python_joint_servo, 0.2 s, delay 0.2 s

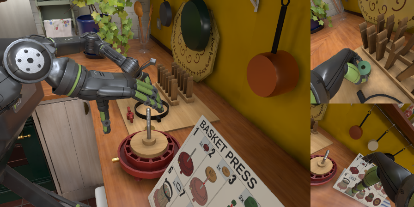R joints 116 76 -86 117 -94 62 -154, 478 -279 1223, 31 11 -94, 89 32 33, 96, tips 15 -12 123, 21 106 124, 4 106 125, -13 107 122, -28 104 102. L joints 78 56 -92 104 39 -96 149, 531 376 943, 42 1 -91, 1 -100 0, 27, tips 15 -16 124, 15 -74 125, 7 -44 71, -10 -40 63, -21 -39 57. Torso joints 453. Base. Camera 519 -701 1502, 2 86 -51, 100 -3 -1
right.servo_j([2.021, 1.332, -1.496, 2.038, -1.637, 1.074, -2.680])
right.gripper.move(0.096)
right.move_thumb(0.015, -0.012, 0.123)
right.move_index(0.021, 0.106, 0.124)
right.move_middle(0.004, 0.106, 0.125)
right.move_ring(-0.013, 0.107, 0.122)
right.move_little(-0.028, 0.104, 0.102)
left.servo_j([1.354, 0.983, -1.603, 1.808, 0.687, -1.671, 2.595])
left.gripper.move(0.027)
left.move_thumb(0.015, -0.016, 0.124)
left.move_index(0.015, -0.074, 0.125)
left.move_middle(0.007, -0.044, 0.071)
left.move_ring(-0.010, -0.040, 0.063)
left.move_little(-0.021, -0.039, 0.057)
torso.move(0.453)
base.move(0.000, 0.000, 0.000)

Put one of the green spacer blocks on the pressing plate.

left.servo_j([1.374, 0.984, -1.586, 1.823, 0.705, -1.701, 2.581])
left.gripper.move(0.012)
left.move_thumb(0.016, -0.039, 0.120)
left.move_index(0.017, -0.052, 0.120)
left.move_middle(0.007, -0.044, 0.067)
left.move_ring(-0.010, -0.040, 0.060)
left.move_little(-0.020, -0.040, 0.054)
